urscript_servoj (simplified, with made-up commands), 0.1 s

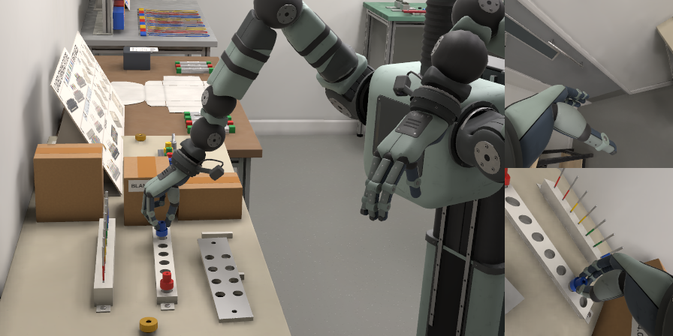R joints 136 -8 -18 123 -12 21 11, 490 -274 50, -1 1 -100, 97 -24 -1, 7, tips 12 29 105, 21 51 106, 5 47 105, -8 34 52. L joints 166 55 44 99 80 -13 -43, 470 382 329, 0 0 -100, -97 -23 1, 81, tips 13 10 103, 18 -89 104, 3 -89 105, -11 -90 102. Torso joints 727. Base. Camera 1155 1148 718, -49 -80 -33, -86 51 4
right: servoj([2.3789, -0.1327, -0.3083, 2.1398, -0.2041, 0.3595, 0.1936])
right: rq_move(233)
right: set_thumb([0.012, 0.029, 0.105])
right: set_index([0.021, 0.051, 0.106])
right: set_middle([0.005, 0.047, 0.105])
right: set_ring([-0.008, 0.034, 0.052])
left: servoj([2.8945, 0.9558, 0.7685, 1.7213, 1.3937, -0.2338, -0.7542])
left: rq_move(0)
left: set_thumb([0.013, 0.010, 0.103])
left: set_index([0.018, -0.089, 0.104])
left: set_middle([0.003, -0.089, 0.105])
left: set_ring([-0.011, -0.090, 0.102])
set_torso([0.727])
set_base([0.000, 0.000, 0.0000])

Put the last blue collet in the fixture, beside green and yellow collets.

right: servoj([2.4760, -0.1308, -0.3325, 2.1679, -0.2226, 0.2886, 0.1676])
right: rq_move(255)
right: set_thumb([0.013, 0.035, 0.103])
right: set_index([0.019, 0.045, 0.104])
right: set_middle([0.005, 0.046, 0.104])
right: set_ring([-0.008, 0.035, 0.050])
left: servoj([2.8970, 0.9574, 0.7688, 1.7240, 1.3953, -0.2335, -0.7534])
set_base([0.000, 0.000, 0.0004])
